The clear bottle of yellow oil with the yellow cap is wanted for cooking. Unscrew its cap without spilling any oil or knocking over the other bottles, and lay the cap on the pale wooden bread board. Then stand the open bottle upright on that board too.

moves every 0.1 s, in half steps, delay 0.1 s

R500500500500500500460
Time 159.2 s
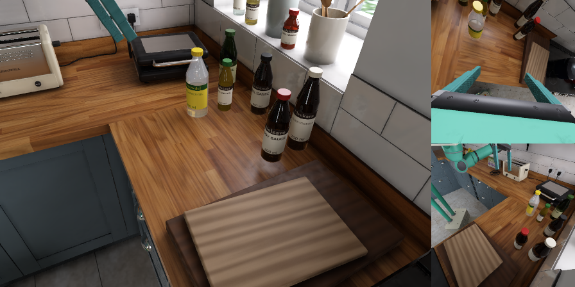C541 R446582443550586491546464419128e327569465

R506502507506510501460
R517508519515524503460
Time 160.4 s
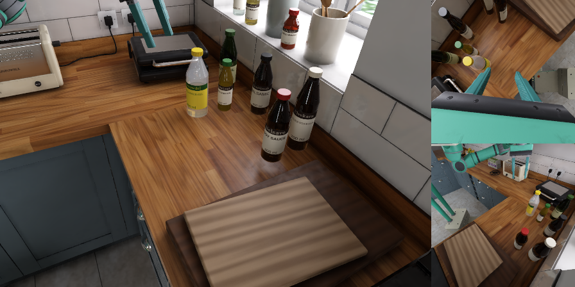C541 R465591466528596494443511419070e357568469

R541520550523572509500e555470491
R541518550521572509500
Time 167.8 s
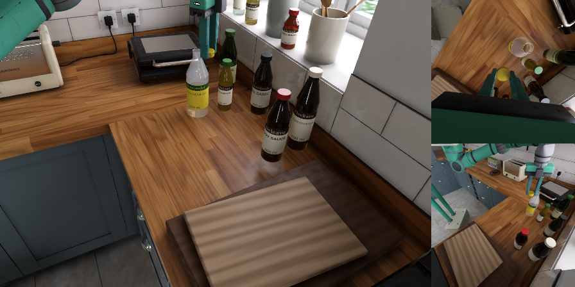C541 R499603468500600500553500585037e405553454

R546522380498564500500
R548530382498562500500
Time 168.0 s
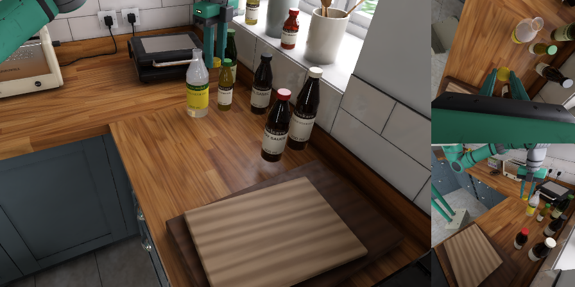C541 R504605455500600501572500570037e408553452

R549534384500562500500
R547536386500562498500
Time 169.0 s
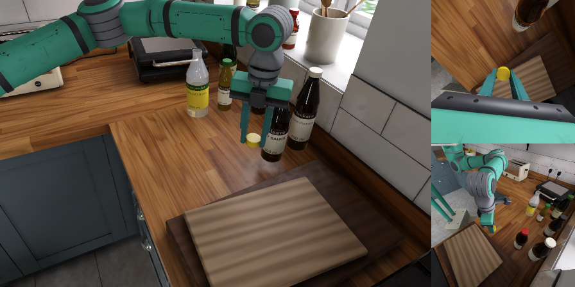C541 R528628394499600500593501464037e438567433

R540566400500552498500
R532574418500544500500
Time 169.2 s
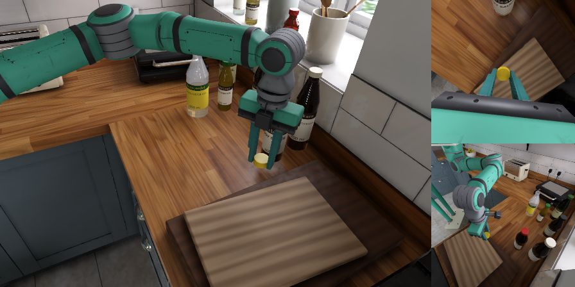C541 R533635383500600500584500446037e445571427

R525580439498532500500
R513580468500518498500
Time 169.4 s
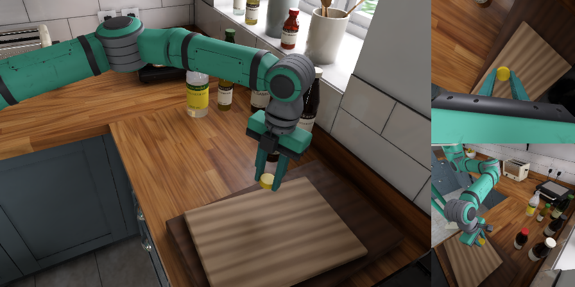C541 R536643374499600501575501433037e450575420

R504576491500506498500
R500554500
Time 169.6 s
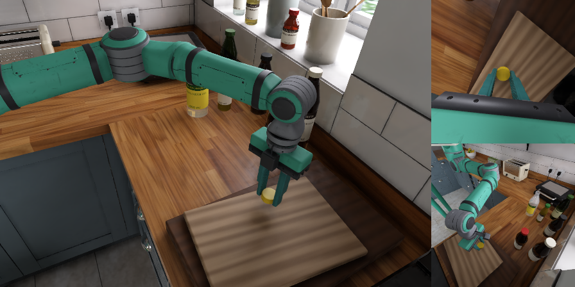C541 R537652372500600501571501430037e452580418

R500536502
R500516500
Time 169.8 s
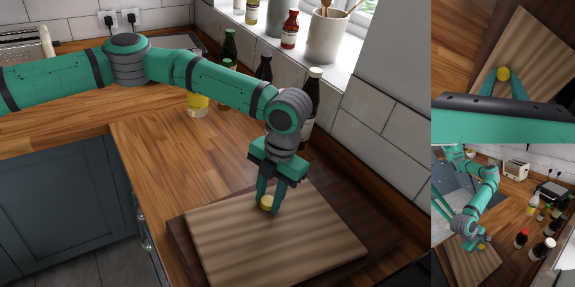C541 R537657372500600500571500430037e452584418

hold
hold
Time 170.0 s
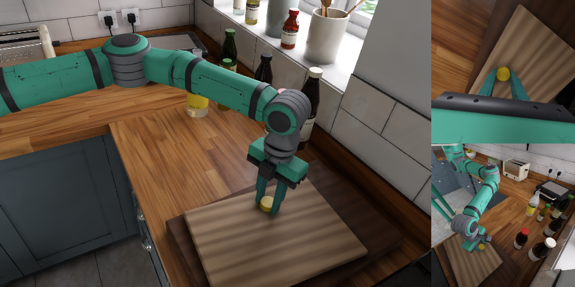C541 R537658372500600500571500430037e452584419

R500504500500500500540
R500500500500500500540
R498498500500500502540
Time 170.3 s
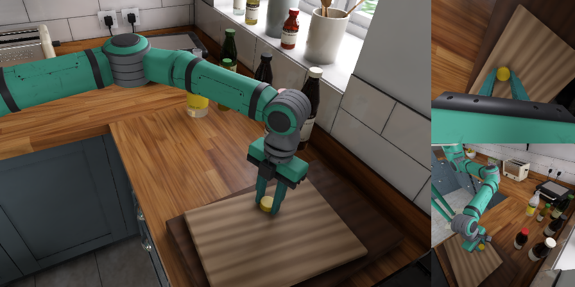C541 R537658372500600500571499430042e452584419

R499492502500498500540
R500478500500498500540
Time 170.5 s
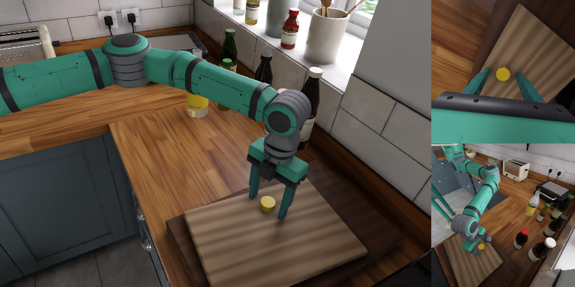C541 R537658372500600500571500430082e452584419

R500462502502500500517
R499448502
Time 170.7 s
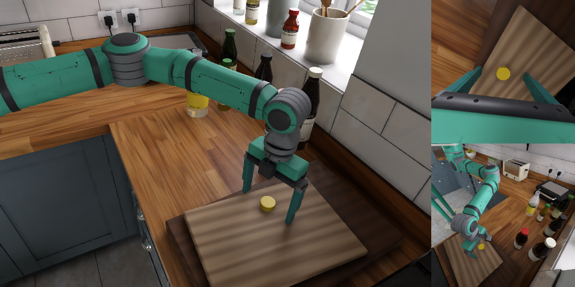C541 R537656372500600500572500430122e452583419

R493440514501500498500
R477444542507500494500e470468540
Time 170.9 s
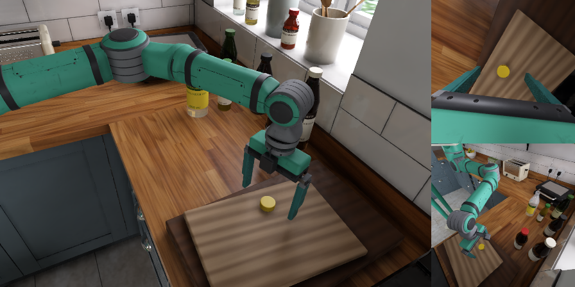C541 R537651372500600500571500430128e452580419

R462452573512500489500e448466568
R448462594515500484500e430464584
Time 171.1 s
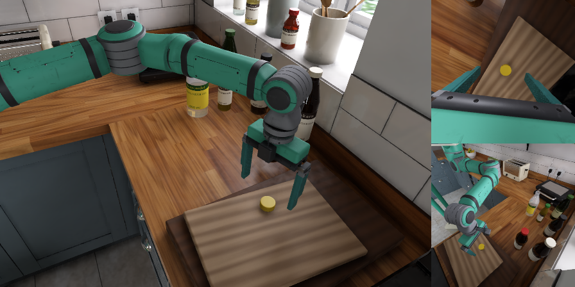C541 R535644376503600503571500430128e449577422

R443470606517500484500e418464589
R440476611519500483500e411468585
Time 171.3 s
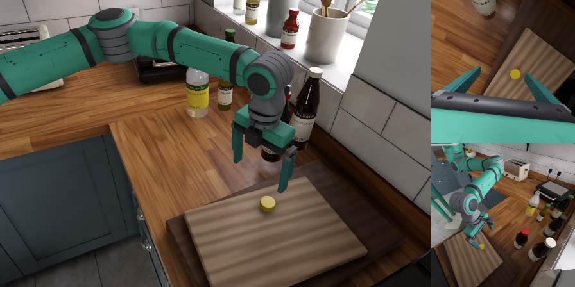C541 R530640386509599508571500430128e441573431

R440480611519500483500
R439482609519500483500
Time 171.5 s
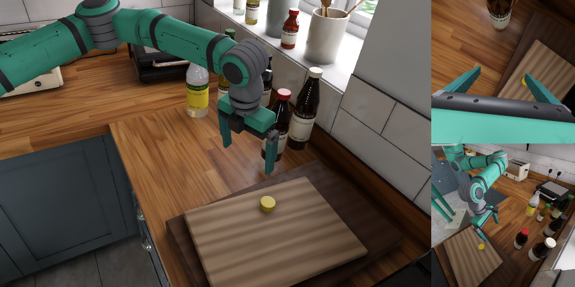C541 R523638398515598515571500430128e432569441

R440482611519500483500
R438486613519500483500
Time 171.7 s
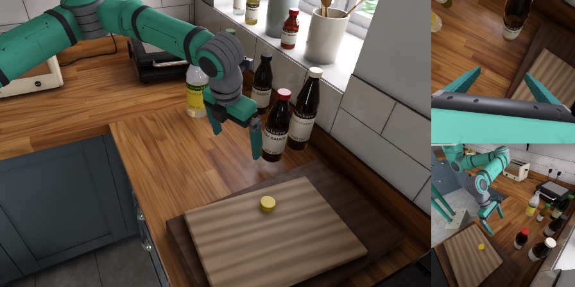C541 R517636409522595522571500430128e421566448

R439486615519500483500
R439486615519498483500
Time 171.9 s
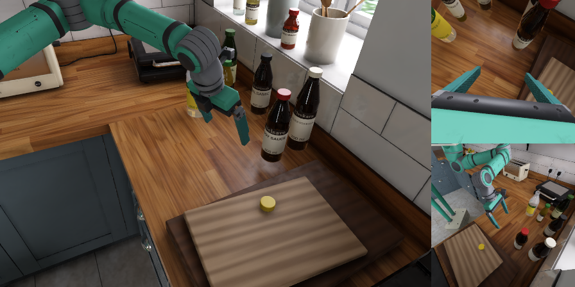C541 R510634421528592528571500430128e410564455

R438488613518498481500
R438488611518500481500
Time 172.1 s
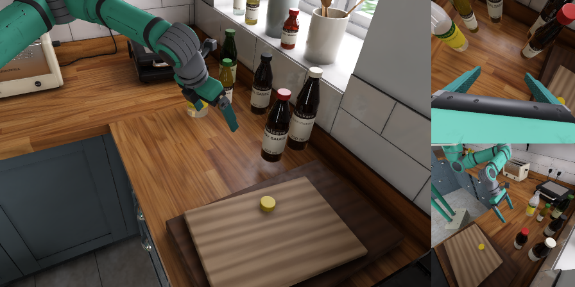C541 R504632434534588534571500430128e397562461

R437486609519500483500
R439486609519500483500
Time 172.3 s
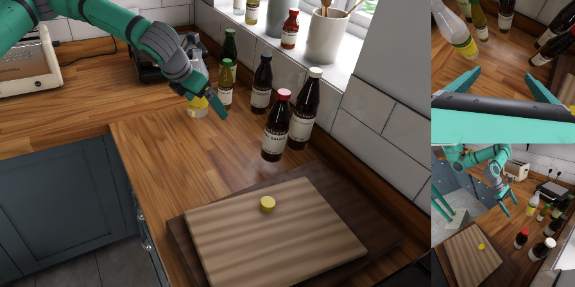C541 R497631446540582540571499430128e384562465

R439486609520500481500
R441486606518500481500
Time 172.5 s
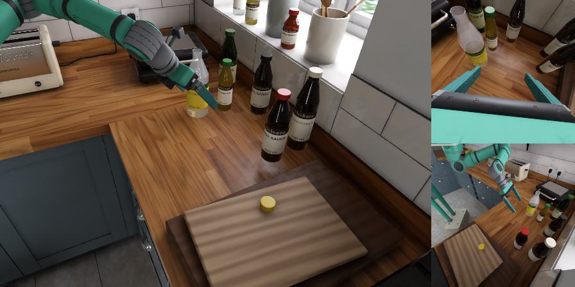C541 R490630458545577546571500430128e372563467

R443486600517500484500
R456488582515500486500
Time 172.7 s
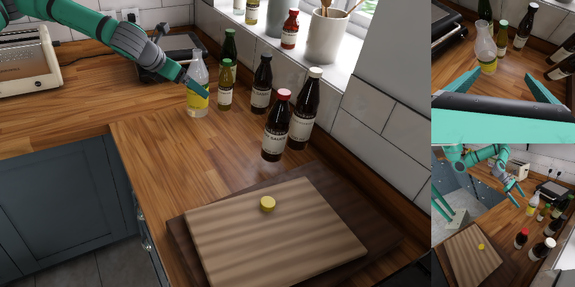C541 R484628469550570551571499430128e359565469

R468490557512500491500e442512497
R485494530e470502497
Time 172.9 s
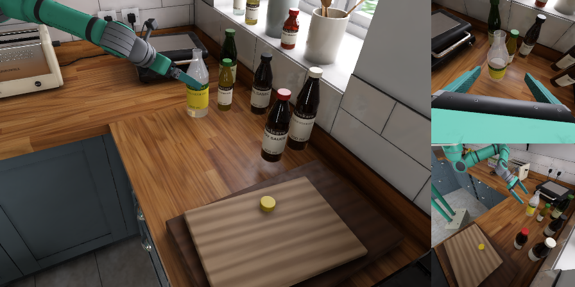C541 R478627479554564554571500430128e348568469

R494498510501498498500e491500498
hold
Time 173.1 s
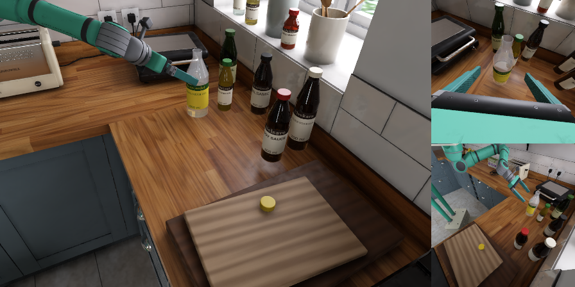C541 R476626482555562556571500429128e345568469

hold
hold
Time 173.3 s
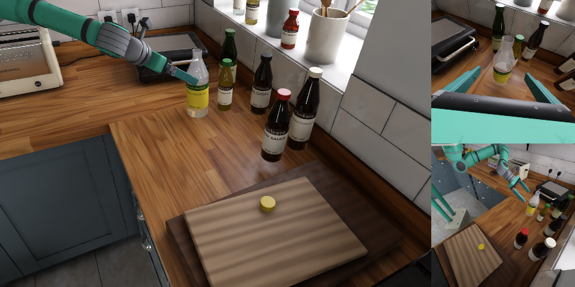C541 R477626482555562556571500430128e345569469

R500500500
R509508510500500500482
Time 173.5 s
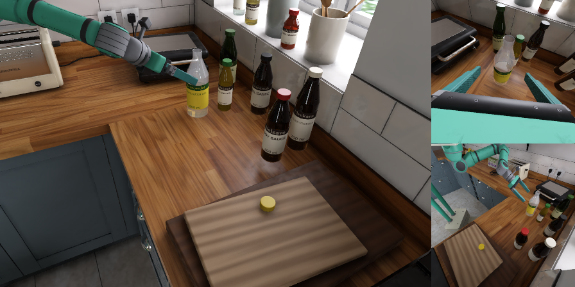C541 R476626482555562556572500430128e344569468

R526524525
R544538539
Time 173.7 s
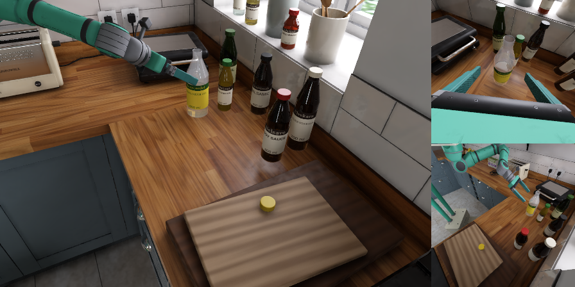C541 R476627483555562556572500430126e345569469

R551546550
R554552555e545536508
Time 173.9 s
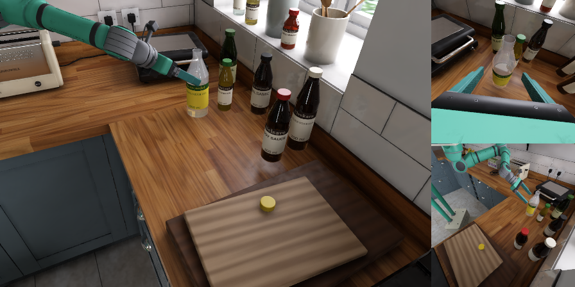C541 R481631487555562556572500430110e349573470

R555552557
R547546553
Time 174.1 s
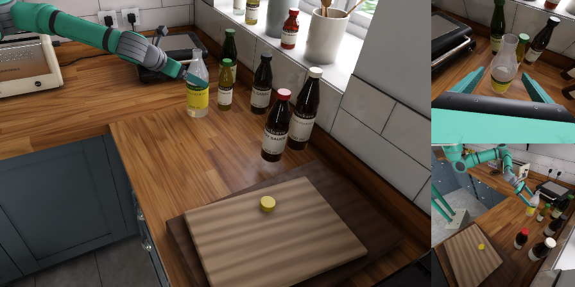C541 R487636493555562556572500430110e354577471

R539540542
R527524527
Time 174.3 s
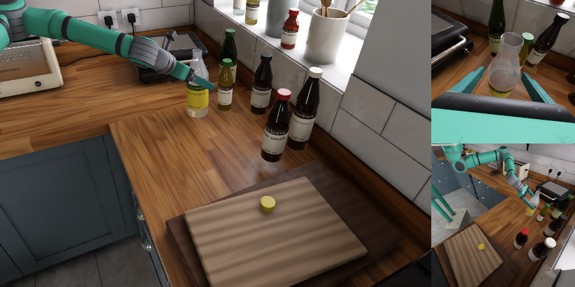C541 R492642499555562556572500430110e359581471

R511510512
hold
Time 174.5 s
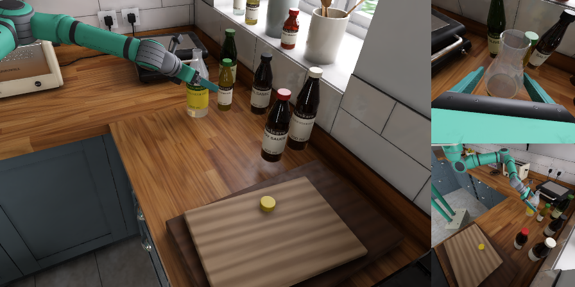C541 R496645502555562556572500430110e362584471

R500500500
R501500498
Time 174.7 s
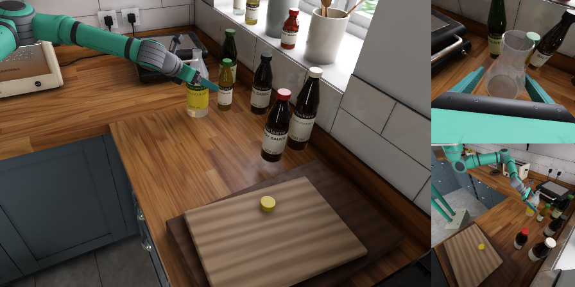C541 R496645503555562556572500430110e362584472

R500500500
hold
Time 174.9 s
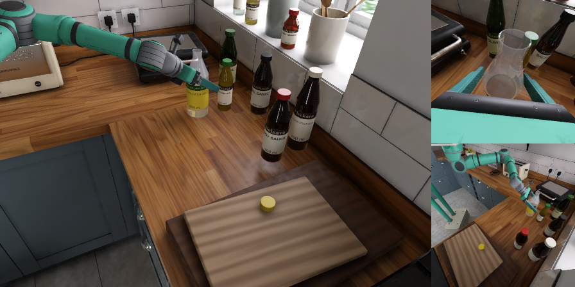C541 R496645502555562556571500430110e362584471

R495498505
R495498505
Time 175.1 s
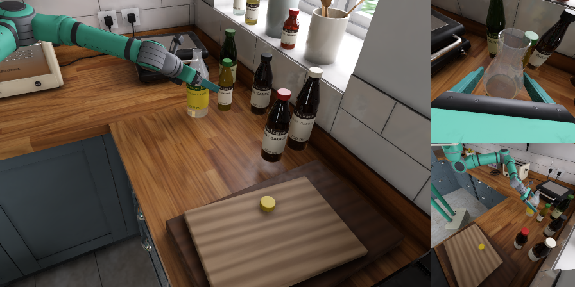C541 R496645502555562556572500430110e362584471

R499500504
hold
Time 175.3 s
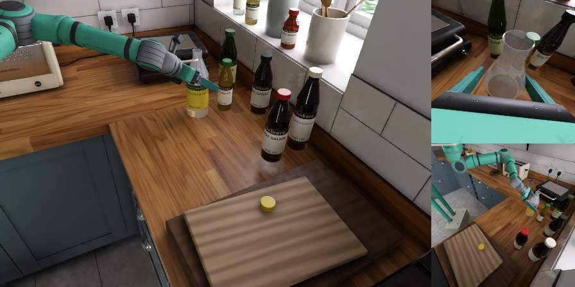C541 R495645503555562556572500430110e361584471

hold
R501500496500502500467
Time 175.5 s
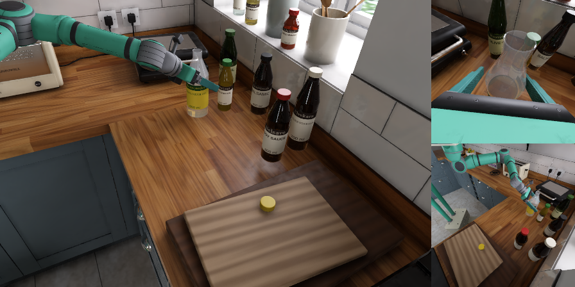C541 R496645503555562556572500430110e361584471

hold
R500498500
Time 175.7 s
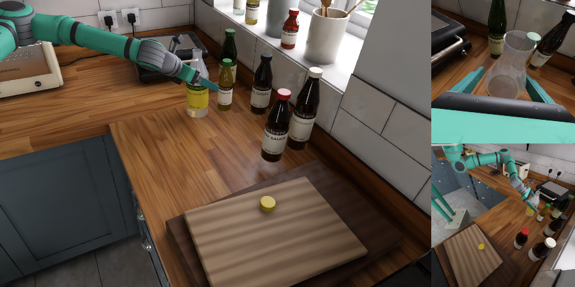C541 R496645503555562556571500430099e361584471

hold
R499500502500500500497
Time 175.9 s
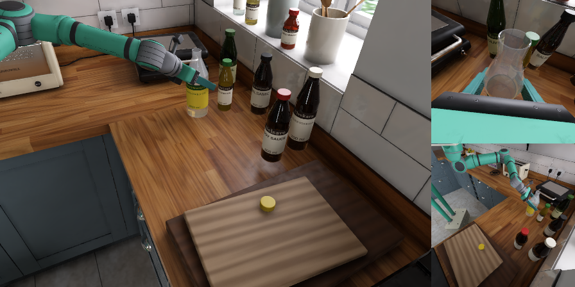C541 R496645503555562556571500430077e361584471

hold
R500500500
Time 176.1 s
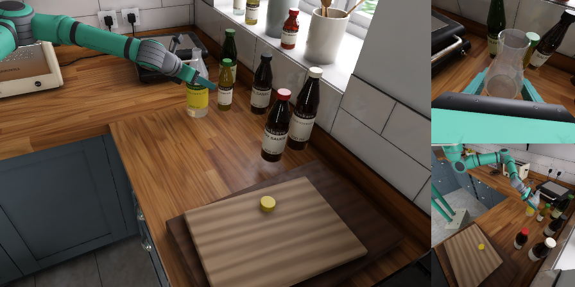C541 R496645503556562556571500430076e361584472

R498500500
R500500500
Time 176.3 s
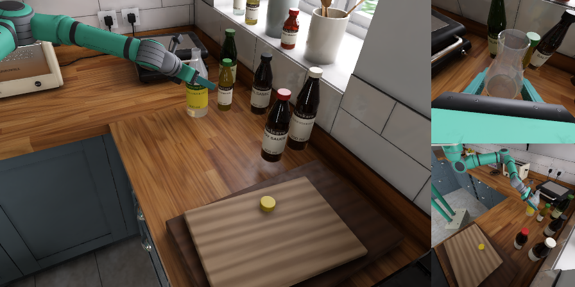C541 R495645503555562556571500430076e361584471

R502500500
hold
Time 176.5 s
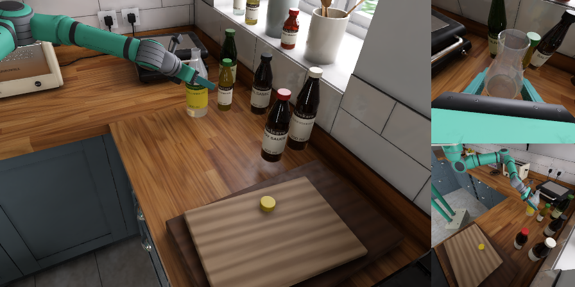C541 R495645503555562556571500430076e361584471

hold
hold
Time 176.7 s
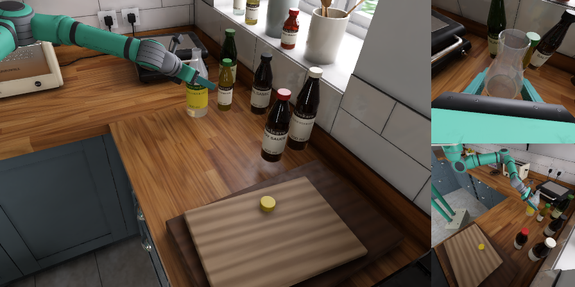C541 R496645503555562556571500430076e361584471

R501500498
R501500496
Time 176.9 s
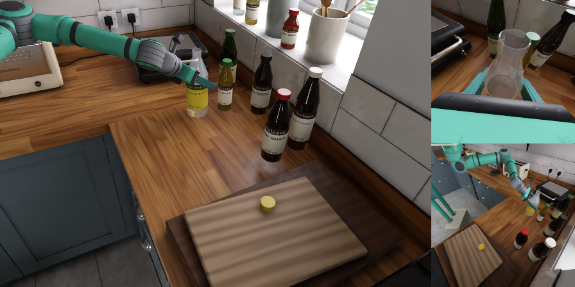C541 R496645503555562556571500430076e361584471

R500500498e502492500
hold
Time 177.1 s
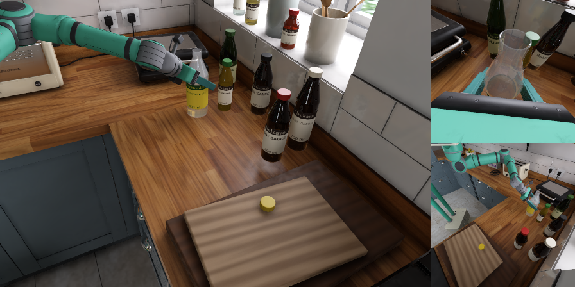C541 R496645503555562556571500430076e361584471

hold
R500500500500500500496
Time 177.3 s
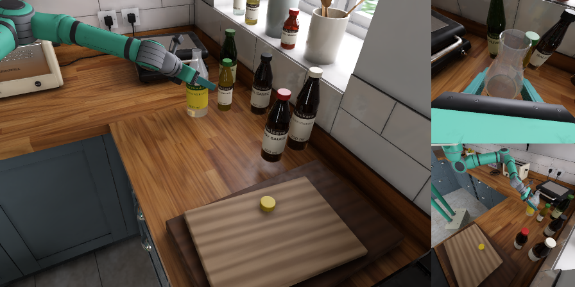C541 R496645502555562556571500430076e361583471

hold
R500500498
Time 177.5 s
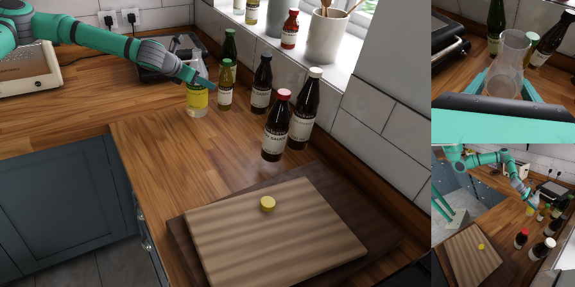C541 R496645503555562556571500430075e361583472

R500500498498500500506
R500494500
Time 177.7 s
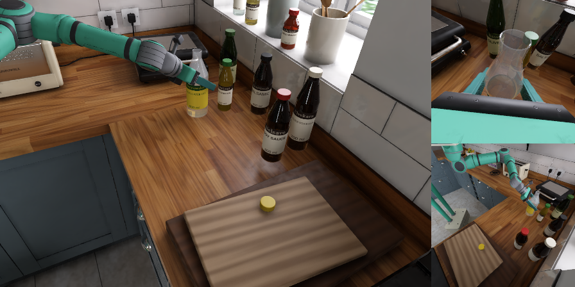C541 R496645502555561556571500430074e362583471

R499470502
R499440502500498500506
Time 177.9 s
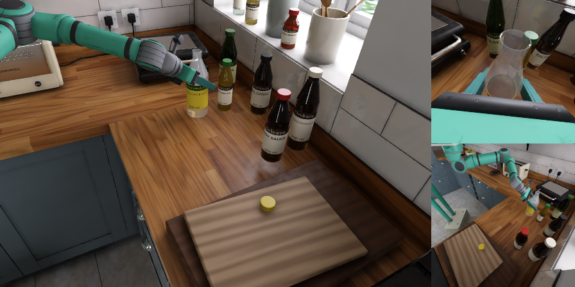C541 R496645502555562556571500430074e362583471

R499418502
R500410498e496440493
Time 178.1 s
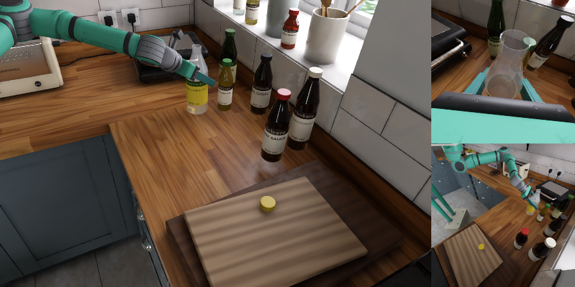C541 R496639502555562556572500430074e361580471

R500420498e496444491
R501438498e498456492
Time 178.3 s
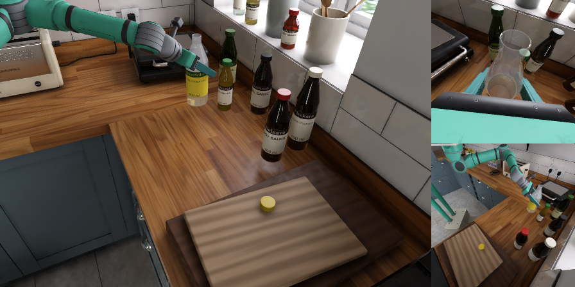C541 R496630502555562556572500430073e361574470

R502464500e499478496
Re498492499
